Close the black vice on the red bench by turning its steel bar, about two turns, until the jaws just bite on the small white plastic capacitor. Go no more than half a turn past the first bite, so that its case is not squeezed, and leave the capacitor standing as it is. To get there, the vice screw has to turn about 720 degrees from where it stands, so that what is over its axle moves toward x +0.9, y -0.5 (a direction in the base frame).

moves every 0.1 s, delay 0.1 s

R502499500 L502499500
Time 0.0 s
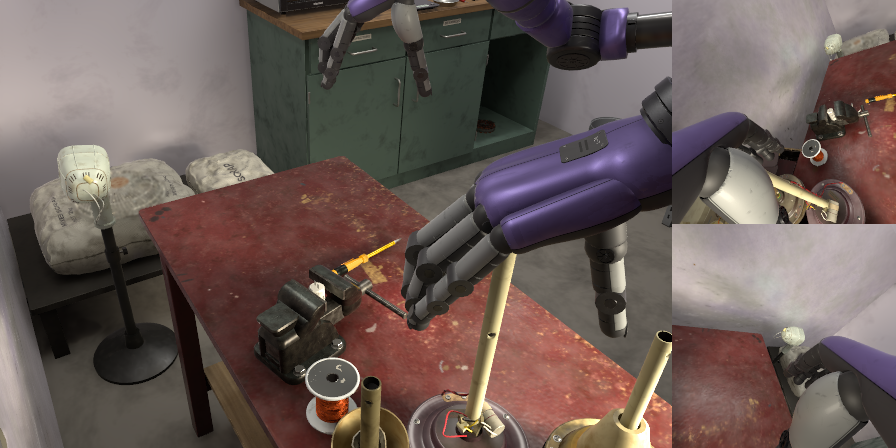C534 R524611543500600500403500525168t526482716i537682718m507683719r478684713l451681680e645600591 L552611373500600500597500475168t526519716i537317718m507317719r478316713l451319680e627596265

R502500497501498501500
R502501492503494502500
R503503487506489502500 L501499499
R503504483507486503500
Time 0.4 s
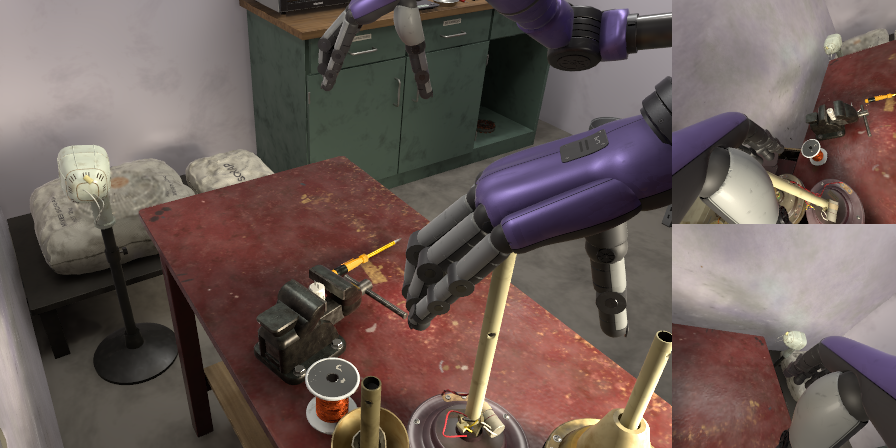C534 R524612541498600505401497516168t526482716i537682718m507683719r478684713l451681680e645601592 L552611373500600500597500475168t526519716i537317718m507317719r478316713l451319680e627596265

R504504481508485504500
R505504481508484504500
R504504480507484503500
R504504481507484503500
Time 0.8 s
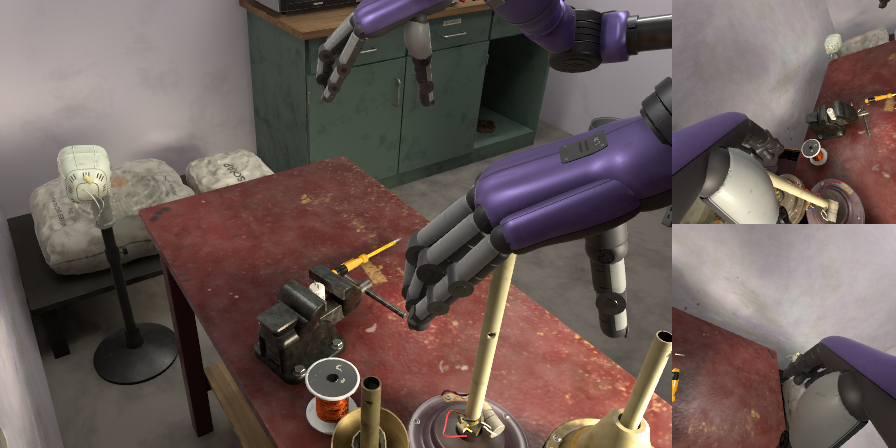C534 R525614533490598517401491491168t526481716i537682718m507683719r478684713l451681680e647603593 L552611373500600500597500475168t526519716i537317718m507317719r478316713l451319680e627596265

R504505481507484503500
R505505482507484504500
R505505481506484504500
R504505481506484503500
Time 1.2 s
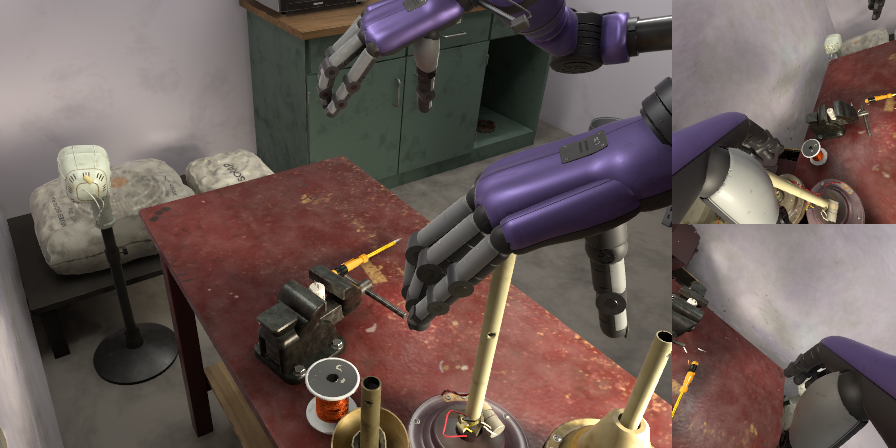C534 R525616525479594526407489465168t526481716i537682718m507683719r478684713l451681680e648605594 L552611373500600500597500475168t526519716i537317718m507317719r478316713l451319680e627596265

R504506481507484503500
R504506481507484503500
R505506481507484503500
R505506482506484503500e502502502
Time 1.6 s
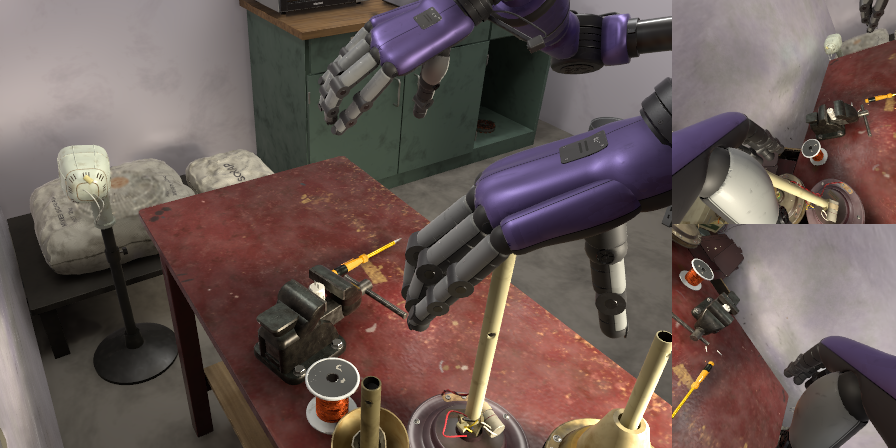C534 R525619517468589531419491442168t526481716i537682718m507683719r478684713l451681680e649606595 L552611373500600500597500475168t526519716i537317718m507317719r478316713l451319680e627596265

R505506481506484504500
R504505482507484504500
R505506482507484503500
R504506482506484503500
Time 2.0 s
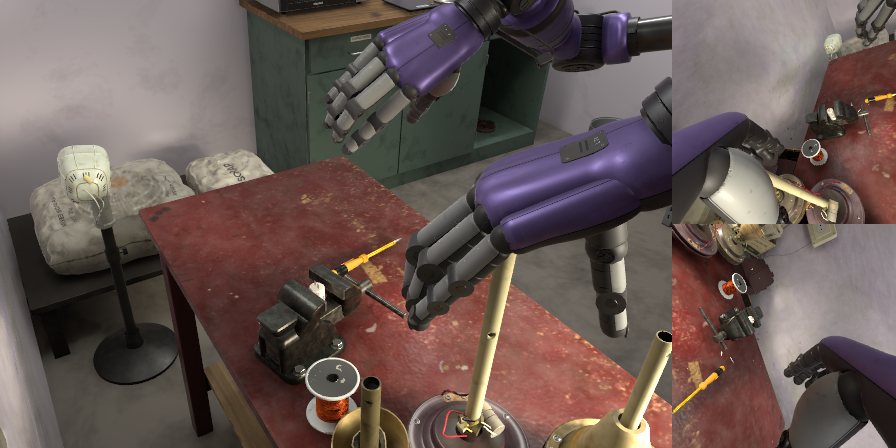C534 R526621509455583533436496423168t526481716i537682718m507683719r478684713l451681680e650605597 L552611373500600500597500475168t526519716i537317718m507317719r478316713l451319680e627596265

R504506482506484503500
R504506482507485503500
R505506481507485503500
R505506481507484503500
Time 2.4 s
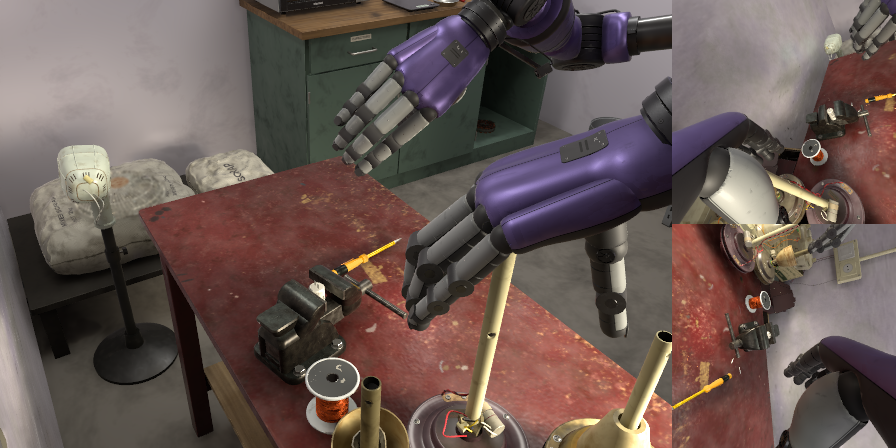C534 R526624501443577530457504410168t526481716i537682718m507683719r478684713l451681680e650605597 L552611373500600500597500475168t526519716i537317718m507317719r478316713l451319680e627596265

R504506482507484503500
R503505482507484504500
R504506482507484503500
R505506482507484503500
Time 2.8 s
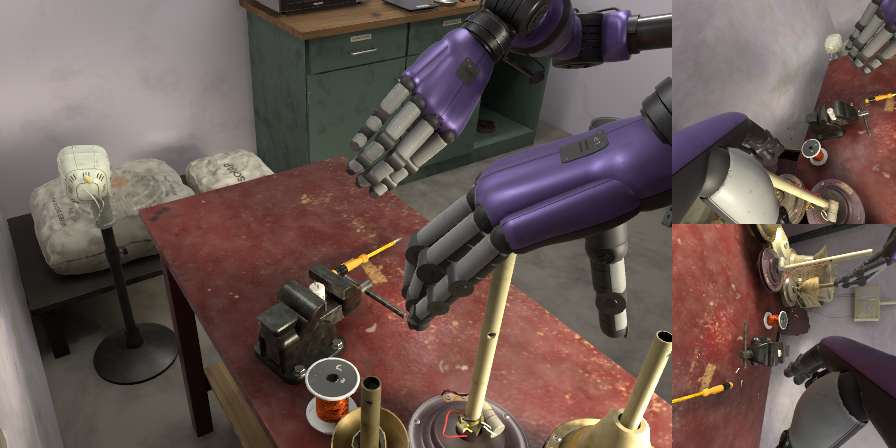C534 R527627493433570524480514403168t526481716i537682718m507683719r478684713l451681680e649603597 L552611373500600500597500475168t526519716i537317718m507317719r478316713l451319680e627596265

R504506482507484503500
R503507482507484503500
R503506482507484503500
R503506483507484503500
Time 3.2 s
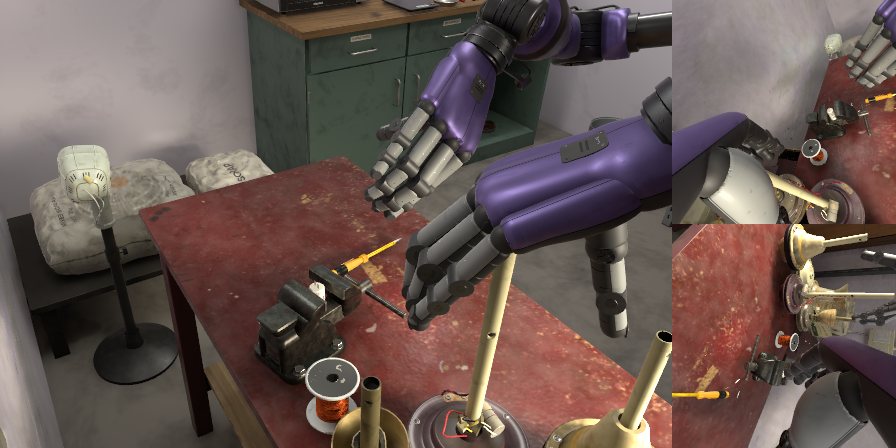C534 R527630484424564514504526404168t526481716i537682718m507683719r478684713l451681680e648602595 L552611373500600500597500475168t526519716i537317718m507317719r478316713l451319680e627596265

R503505483507485503500
R503505483507485503500
R503505484507486503500
R502504488505489502500
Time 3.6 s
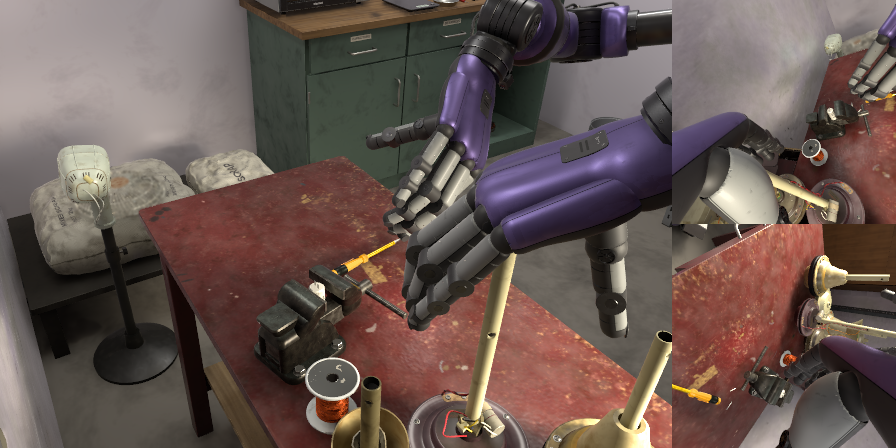C534 R527632476419558503524538411168t526481716i537682718m507683719r478684713l451681680e645599593 L552611373500600500597500475168t526519716i537317718m507317719r478316713l451319680e627596265

R502502493503494501500
hold
hold
hold
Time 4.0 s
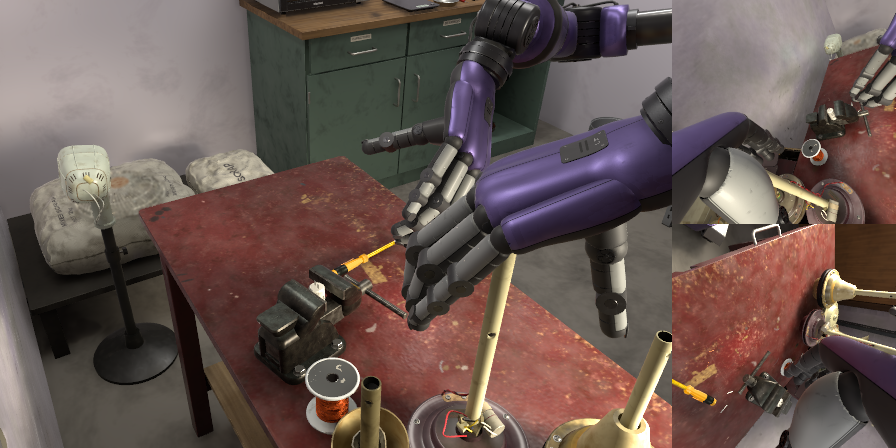C534 R527633474418557500529541413168t526481716i537682718m507683719r478684713l451681680e645599592 L552611373500600500597500475168t526519716i537317718m507317719r478316713l451319680e627596265

hold
hold
R503498500
hold
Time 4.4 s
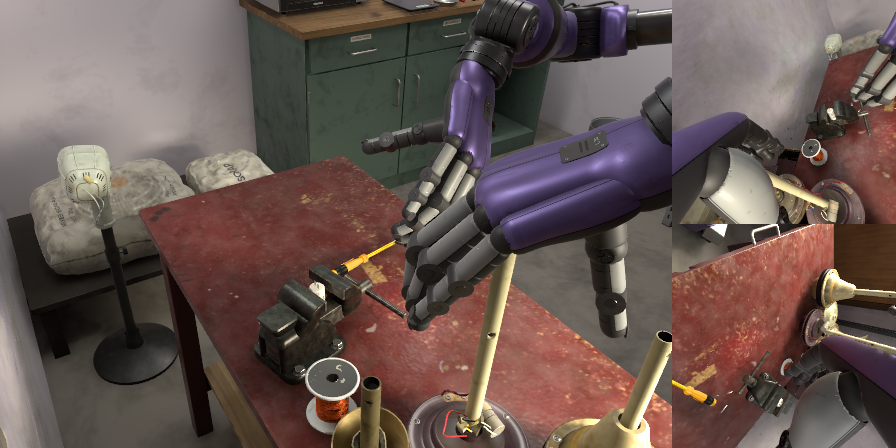C534 R527633474418558500529541413168t526481716i537682718m507683719r478684713l451681680e645599592 L552611373500600500597500475168t526519716i537317718m507317719r478316713l451319680e627596265

hold
hold
hold
Rt512507502i501506498m500501500
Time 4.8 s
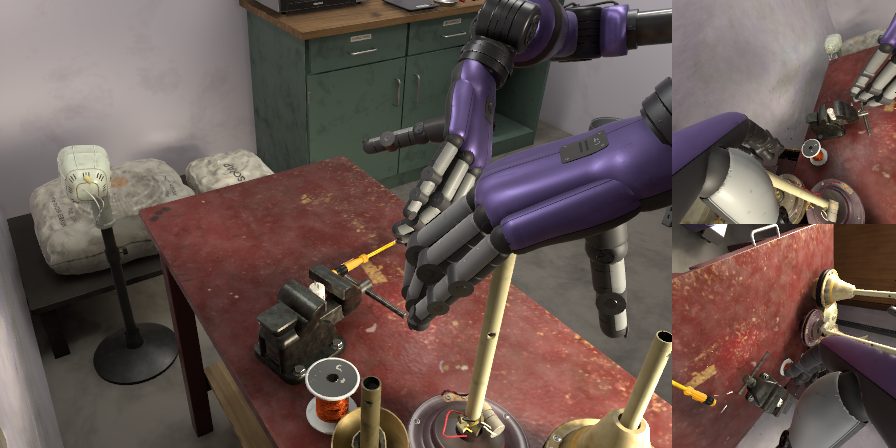C534 R528633474418558500529541413168t526481716i537682718m507683719r478684713l451681680e645599592 L552611373500600500597500475168t526519716i537317718m507317719r478316713l451319680e627596265

Rt564546501i503526488m500516498r499507498l500501499
Rt601598477i507551470m500540492r498521493l495508495
Rt588642441i508558458m501561479r494551474l489517488
Rt518650418i506541467m501564465r493551471l482532473
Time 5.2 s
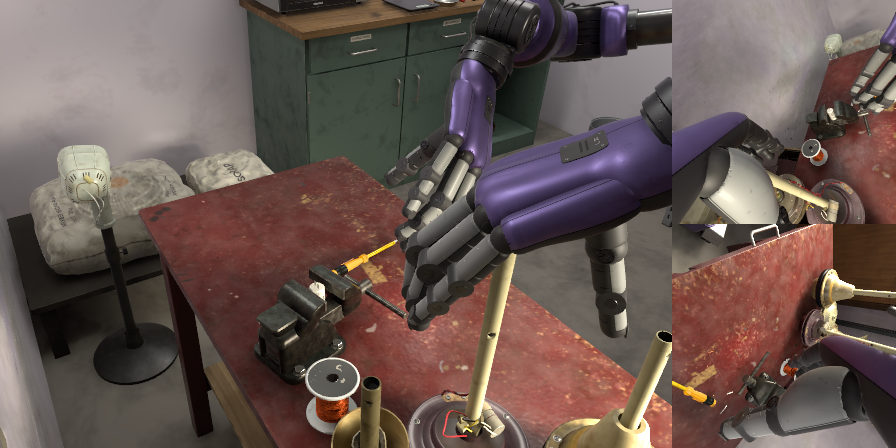C534 R528633474419558500529540413127t630573695i543729693m507724711r476708704l447685677e645599592 L552611373500600500597500475168t526519716i537317718m507317719r478316713l451319680e627596265

Rt469608435i503518482m501535476r494542469l484528473
Rt467550469i502509490m500518484r497516486
Rt483513494i502506493l495511488
Rt495492513i503491507m500454529r501478517l497506492 L501499500
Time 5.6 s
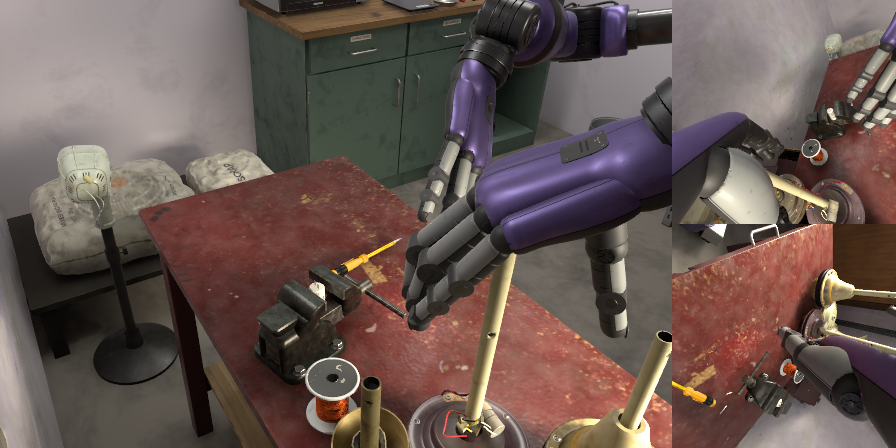C534 R528633474418558500529540413051t603677633i546744678m508764683r470748676l432710655e645599592 L552611373500600500597500475168t526519716i537317718m507317719r478316713l451319680e627596265

Rt486480524i504476520m500353526r506397535l504458525
Rt472469528i505467524m501313456r511329485l520380520
Rt460469519i504471517m502364402r511349413l530356461
Rt469484507i502483509m501452406r506423400l522401420
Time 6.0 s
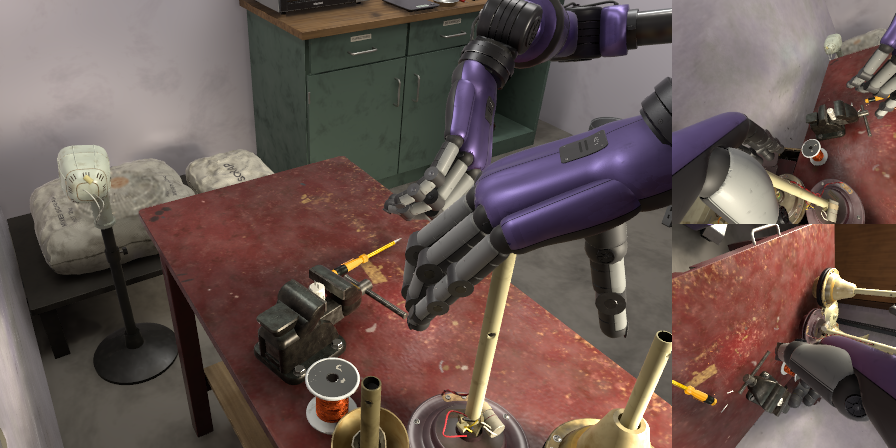C534 R528633474418557501528541413000t573648663i551707708m509573655r481576667l449594670e645599592 L552611373500600500597500475168t526519716i537317718m507317719r478316713l451319680e627596266

Rt484491503i500492503l513471427
R501500499500499499500t497495501i499493502m500502487r501500487
R501500499t500495502r500502491l501502490
R501509498t500496501i499495501r500503495l501501497
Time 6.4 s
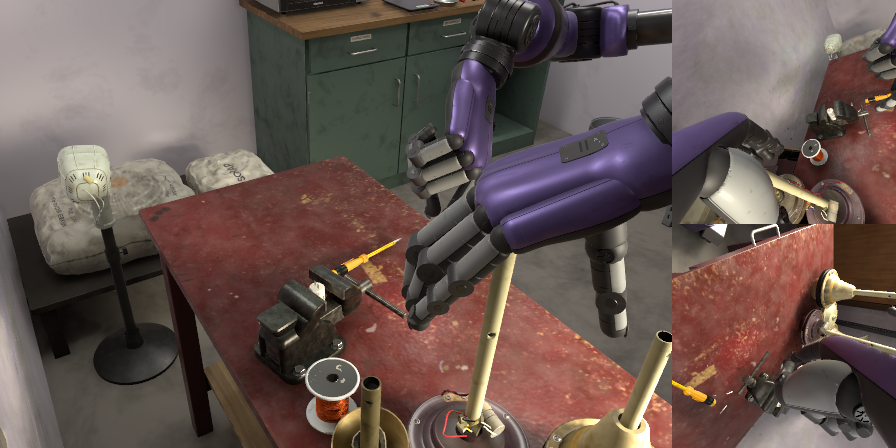C534 R528633474418558500529541413000t558638665i551695712m509571613r483564608l461565597e645599592 L552611373500600500597500475168t526519716i537317718m507317719r478316713l451319680e627596265

R502524497500499499500t501498500r500502495
R500539498t499499499
R496546499t499500499e505524494
R492546498
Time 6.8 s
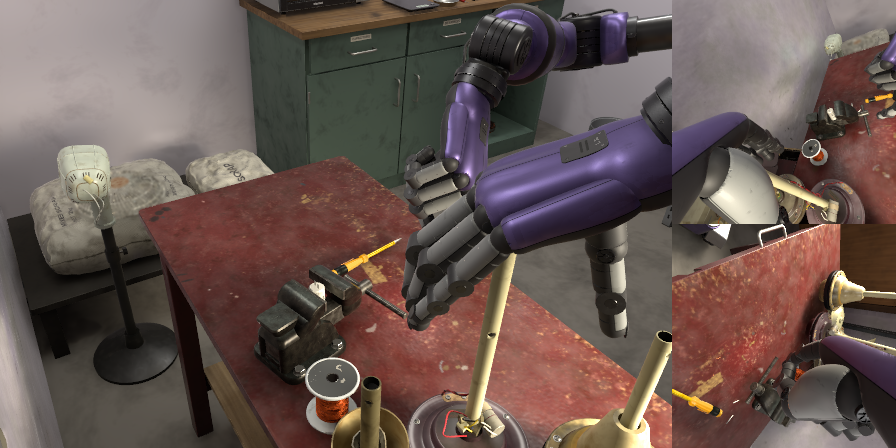C534 R526648473419559499530540413000t557636665i550692712m509571612r483566603l462566595e646606591 L552611373500600500597500475168t526519716i537317718m507317719r478316713l451319680e627596265

R489543494
R488536489
R487527485
R489515486
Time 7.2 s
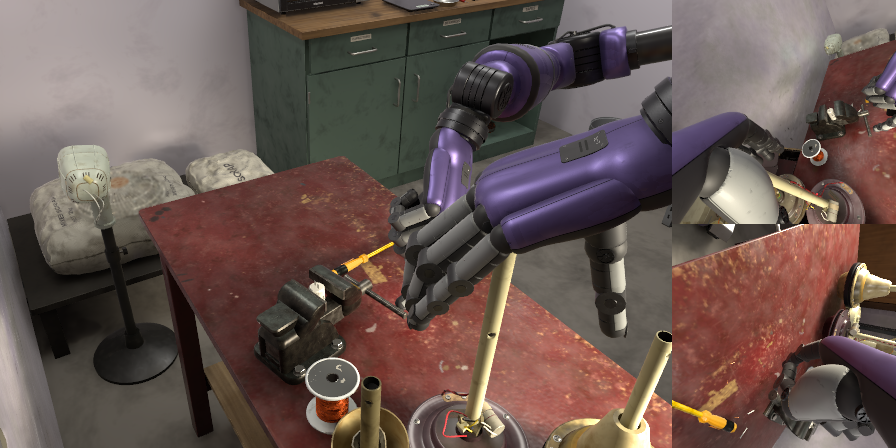C534 R520665469419559500530540414000t557636665i550692712m509571612r483566603l462566595e645613584 L552611373500600499597500475168t526519716i537317718m507317719r478316713l451319680e627595265

R493504488
R496498493
hold
hold
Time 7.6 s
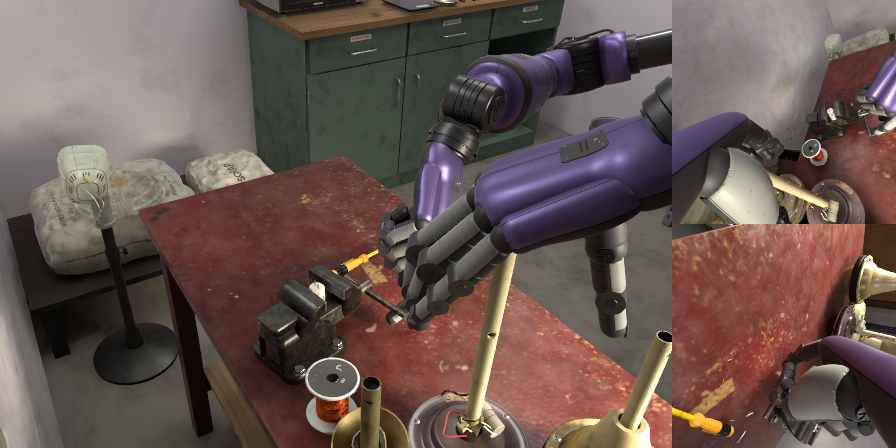C534 R518666466419559499530541414000t557636665i551692712m509571612r483566603l462566595e644613580 L552611373500600500597500475168t526519716i537317718m507317719r478316713l451319680e627595265

R501497499
R501490497i499500501
R502480495
R502467495i497499501
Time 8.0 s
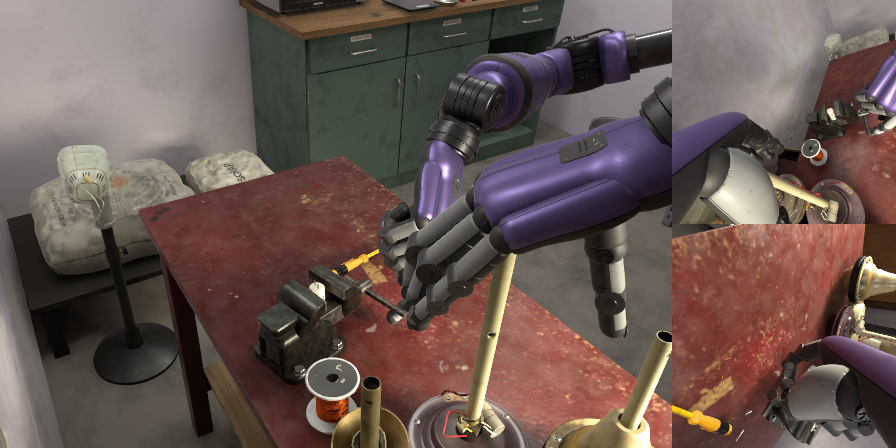C534 R518663466419558499531541414000t557636665i553694712m509571612r483566603l462566595e643612580 L552611373500600500597500475168t526519716i537317718m507317719r478316713l451319680e627595265

R500458497
R494456503i496499500
R487460510i495498500
R479465518i495497501
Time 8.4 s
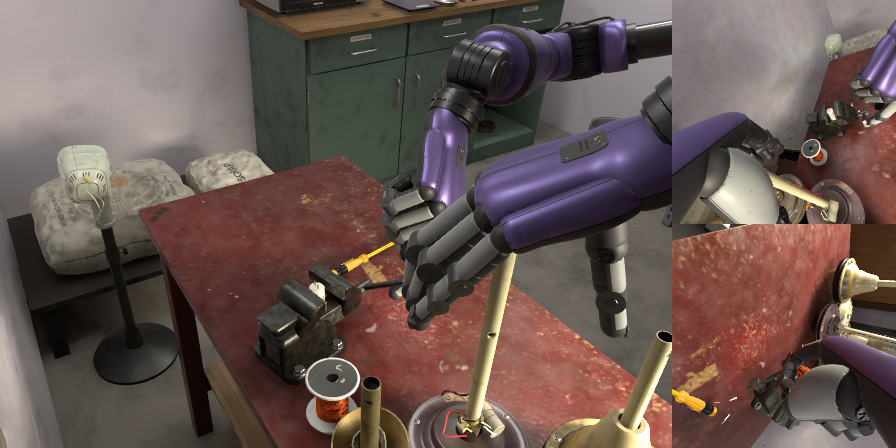C534 R516647467419558499531542415000t557636665i552695711m509571612r483566603l462566595e640603581 L552611373500600500597500475168t526519716i537317718m507317719r478316713l451319680e627595265

R474471523i495495502
R470480527
R468489530i498493503e494492492
R468499531e495496491
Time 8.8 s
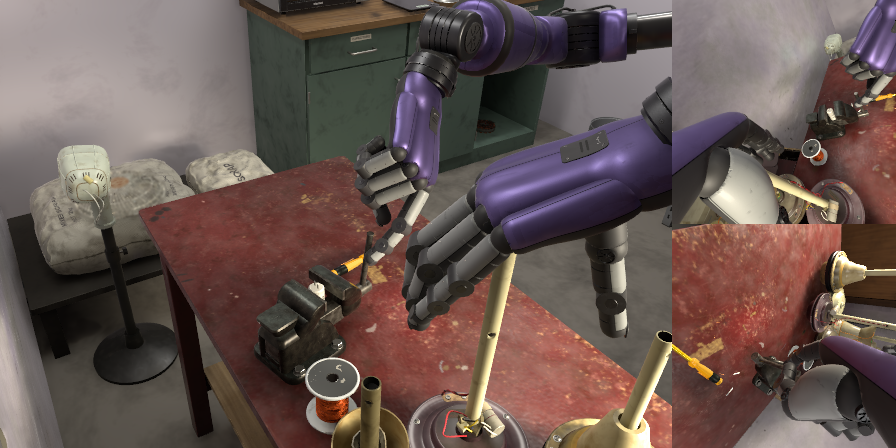C534 R503639478420560498532540414000t557636665i548695711m509571612r483566603l462566595e638597580 L552611373500600500597500475168t526519716i537317718m507317719r478316713l451319680e627595265

R469507531i500493503e496502489
R472516529i501493502
R475523526i502493502
R480531523i503493502
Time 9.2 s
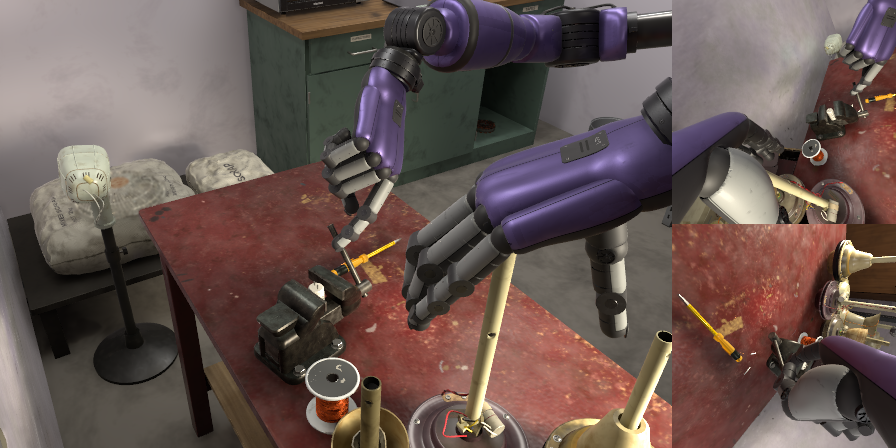C534 R491645490420560497532538413000t557636665i547692712m509571612r483566603l462566595e637598577 L552611373500600500597500475168t526519716i537317718m507317719r478316713l451319680e627596265

R484535519
R489536514i504495502
R493534511i504497501
R489520515
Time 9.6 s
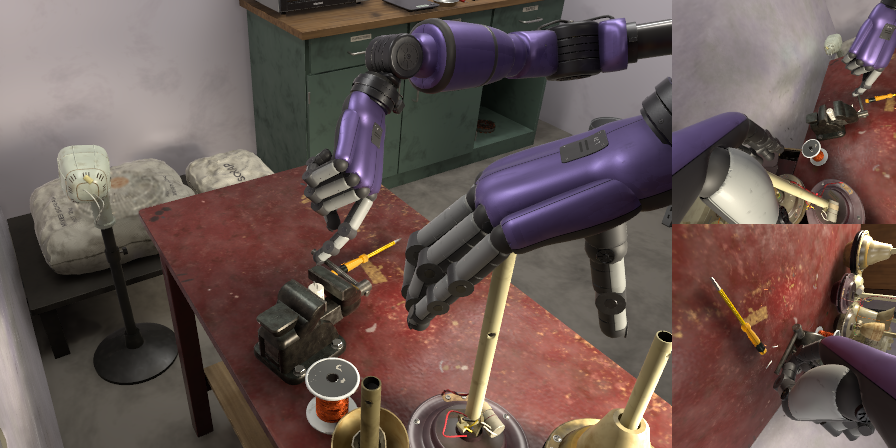C534 R485659496420559498531538413000t557636665i549689714m509571612r483566603l462566595e638605574 L552611373500600499597500475168t526519716i537317718m507317719r478316713l451319680e627596265

R483505521i504499500
R482502522i503501500
R487508516i502502499
R497512504i499504499
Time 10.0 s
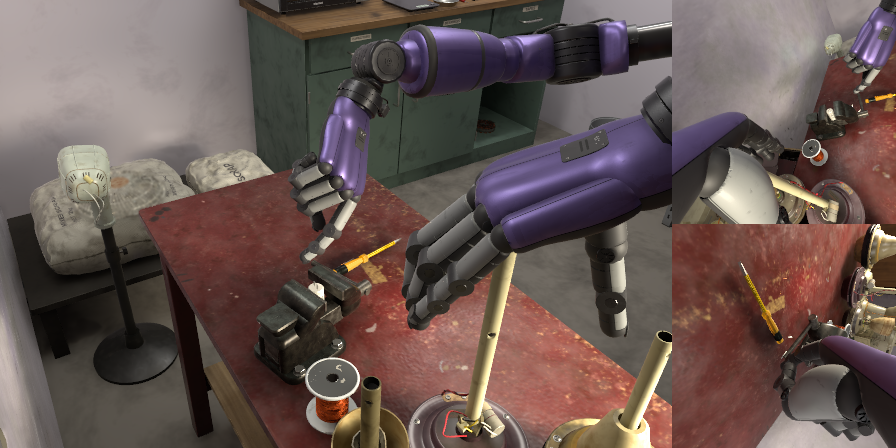C534 R477663504420559497531539413000t557636665i553689714m509571612r483566603l462566595e636603569 L552611373500600499597500475168t526519716i537317718m507317719r478316713l451319680e627596265

R509510494i498503499e498504490
R524503480e503508503
R535496469e506510508
R540494464
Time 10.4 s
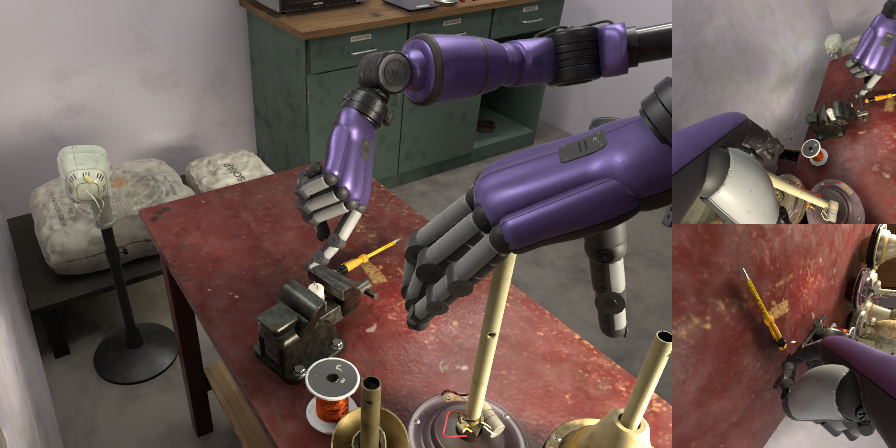C534 R485665497419558499530540413000t557636665i551691713m509571612r483566603l462566595e639607575 L552611373500600500597499475168t526519716i537317718m507317719r478316713l451319680e627596265

R538492469
R533492490i499501499
R528492510
R532492513i500501500
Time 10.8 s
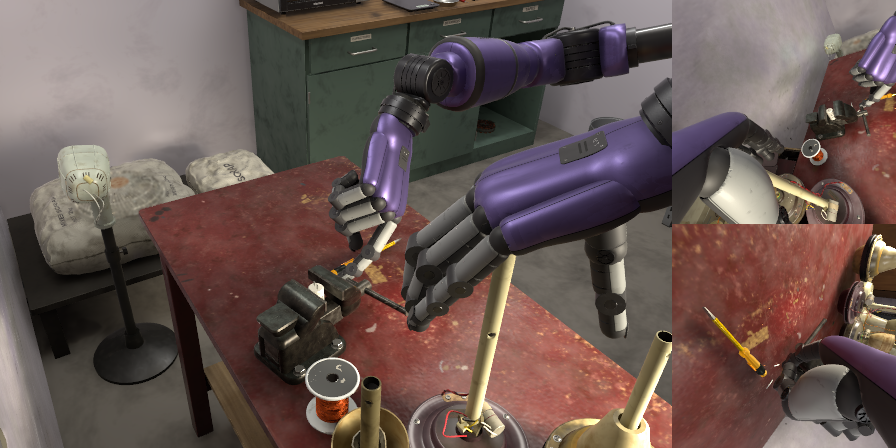C534 R499662491418557501528542414000t557637665i550692712m509571612r483566603l462566595e644609585 L552611373500600500597499475168t526519716i537317718m507317719r478316713l451319680e627595265

R539492500e510504517
R541494481i501500500
R538497468i500499500
R528503462
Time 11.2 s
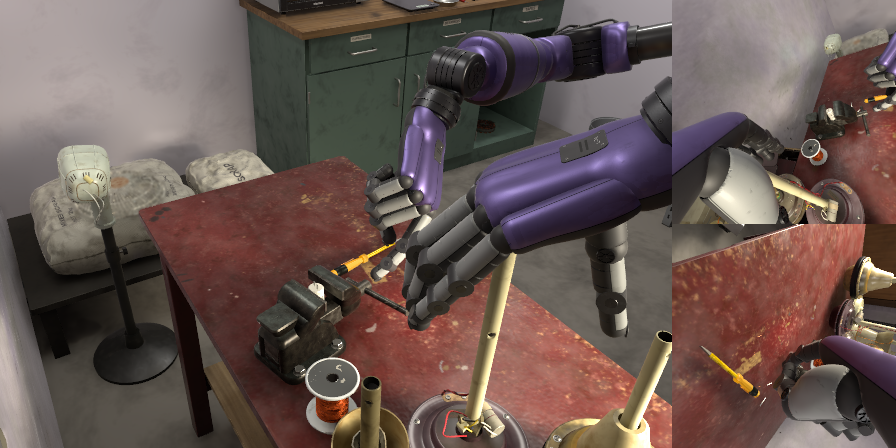C534 R516659485418557499529540413000t557637665i550692712m509571612r483566603l462566595e649611593 L552611373500600500597500475168t526519716i537317718m507317719r478316713l451319680e627596265

R517508461
R505515463
R497517467
R495503476
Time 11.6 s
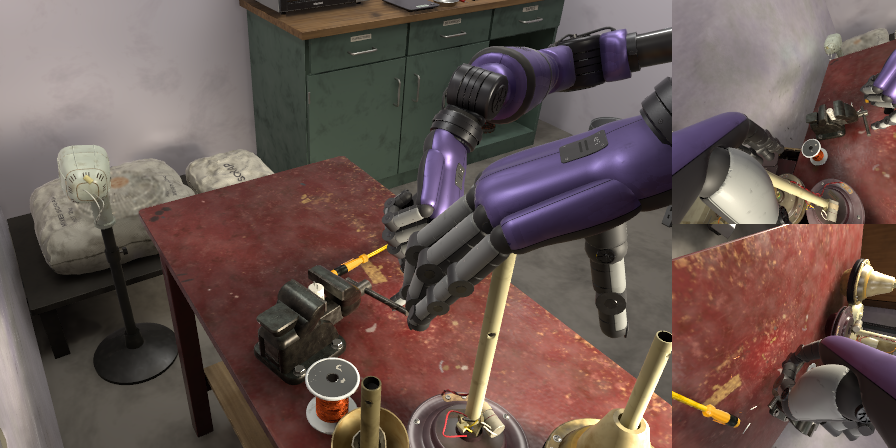C534 R518665469419559500529541414000t557637665i550692712m509571612r483566603l462566595e645614582 L552611373500600499597500475168t526519716i537317718m507317719r478316713l451319680e627596266

R498484484
R500466493
R500460498
R494457504
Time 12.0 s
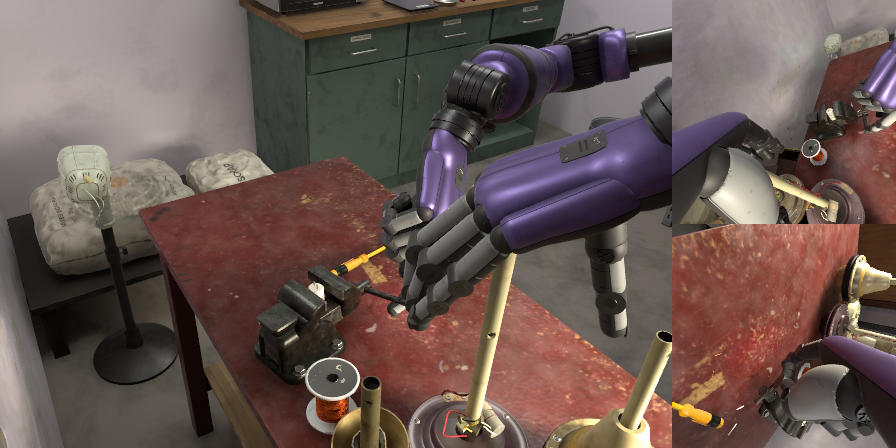C534 R517655465419558500530542414000t557637665i553694712m509571612r483566603l462566595e642609579 L552611373500600500597500475168t526519716i537317718m507317719r478316713l451319680e627596266

R488460510i497498501e491479496
R480465518
R474471524i496496502
R470480528i496495502
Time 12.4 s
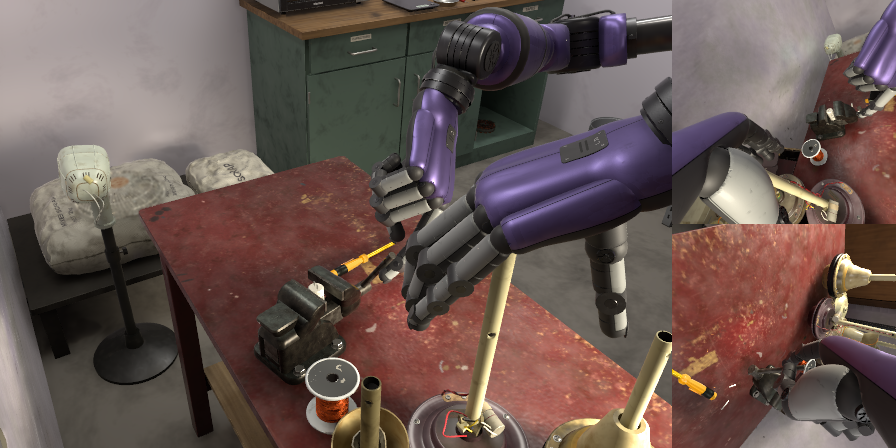C534 R510641471419559499531541414000t557637665i551696711m509571612r483566603l462566595e639600580 L552611373500600500597500475168t526519716i537317718m507317719r478316713l451319680e627596265

R468488531
R468498531i498493503
R469507531i499492503
R472517529i500492503
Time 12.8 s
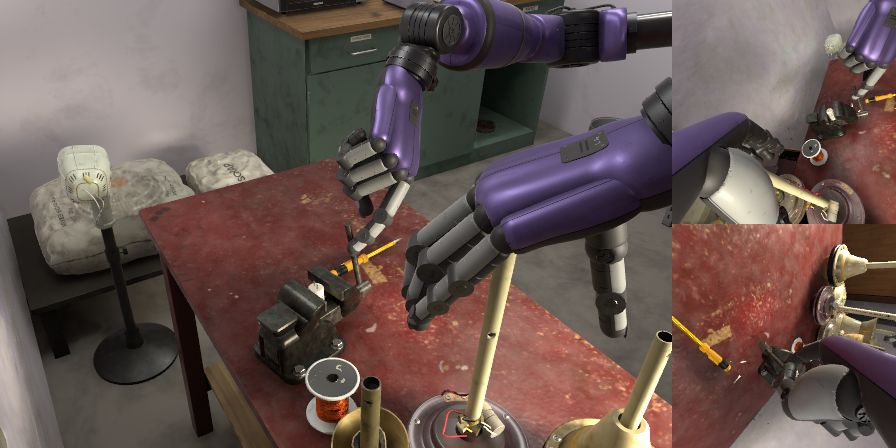C534 R496640484420560498532539414000t557637665i548694712m509571612r483566603l462566595e638598578 L552611373500600500597500475168t526519716i537317718m507317719r478316713l451319680e627596265

R474524527
R479530524i502493502
R484534520
R490537514i503495502e498513484
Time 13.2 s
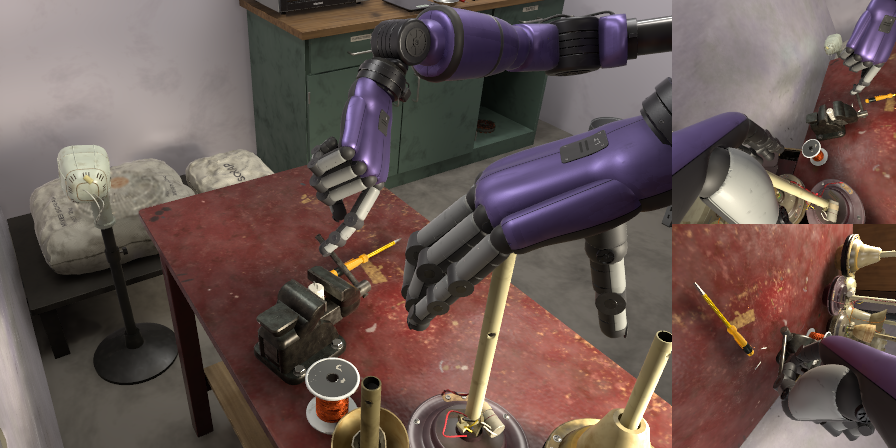C534 R487652493420560497531538413000t557637665i547690713m509571612r483566603l462566595e637602574 L552611373500600500597500475168t526519716i537317718m507317719r478316713l451319680e627596265

R493534512i504497501
R488519516i504498501
R483505522i504499500
R482502523i504500500
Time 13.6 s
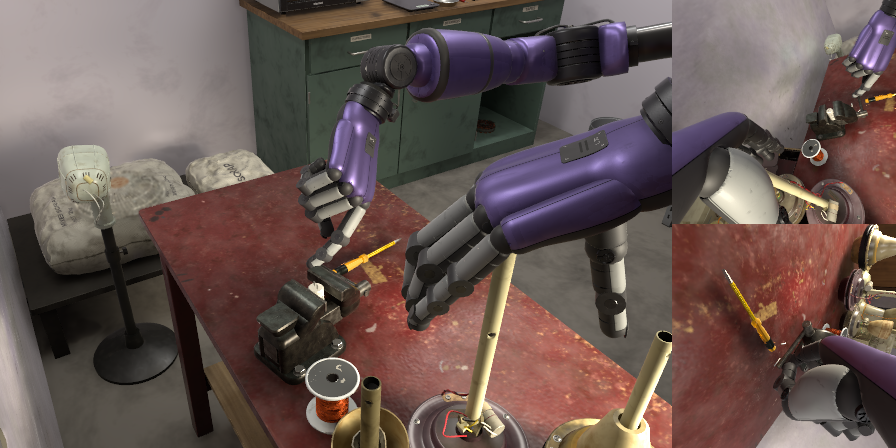C534 R480661500419559498530539413000t557637665i550688714m509571612r483566603l462566595e637604572 L552611373500600500597500475168t526519716i537317718m507317719r478316713l451319680e627595265

R487508517i503501499
R497511506i500504499
R509510495i498504499
R523504481
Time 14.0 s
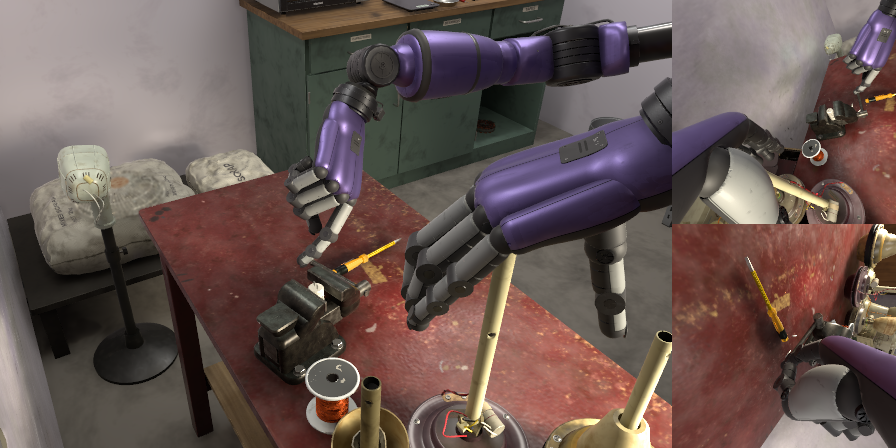C534 R478665503419559498531539413000t557637665i552691713m509571612r483566603l462566595e636605569 L552611373500600500597500475168t526519716i537317718m507317719r478316713l451319680e627595265

R534497469e505511507
R539493464i499501499e505508508
R539492469
R533492491
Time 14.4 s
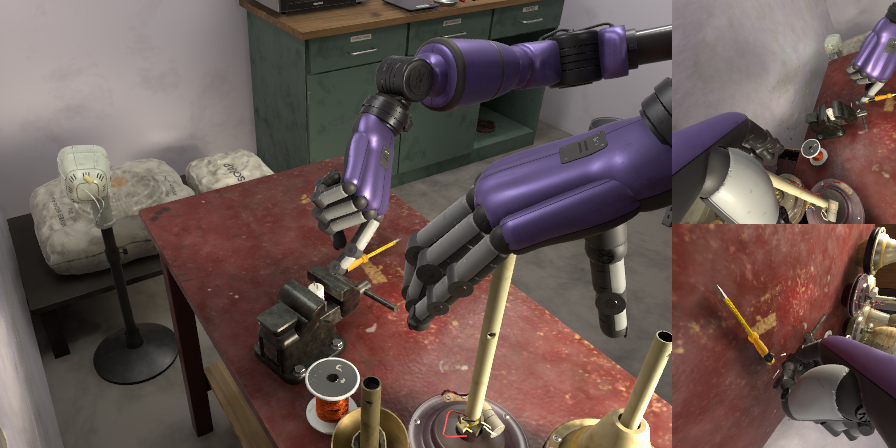C534 R493663489418557500529541413000t557637665i550692712m509571612r483566603l462566595e641609578 L552611373500600500597500475168t526519716i537317718m507317719r478316713l451319680e627596266

R528492512
R531492513
R539492500499498498500
R541494481
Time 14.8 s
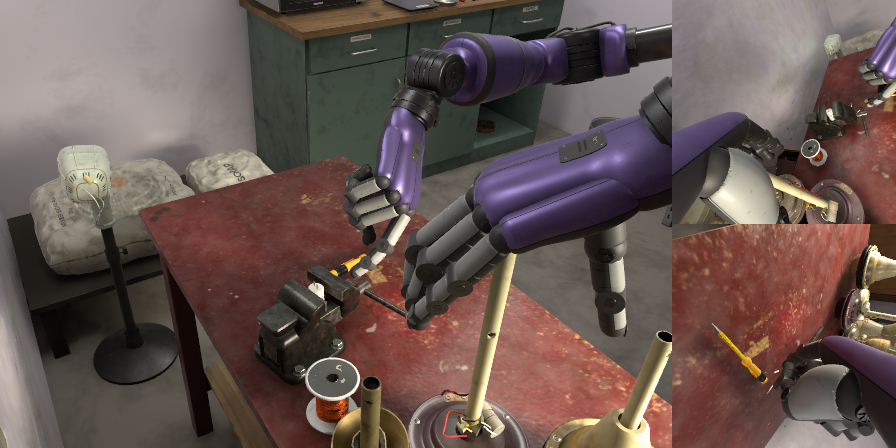C534 R507660491418557499530541413000t557637665i550692712m509571612r483566603l462566595e648611590 L552611373501600500597499475168t526519716i537317718m507317719r478316713l451319680e627596265

R538498468e499504495
R528504463
R516507463
R505514464
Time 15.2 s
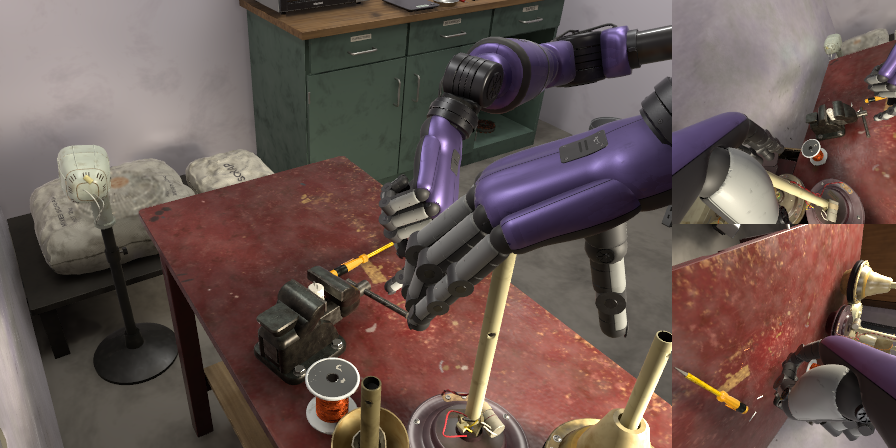C534 R519661476418558500529541414000t557637665i550692712m509571612r483566603l462566595e648613588 L552611373500600500597500475168t526519716i537317718m507317719r478316713l451319680e627596266

R497517467
R494508478
R496497489
R499492497
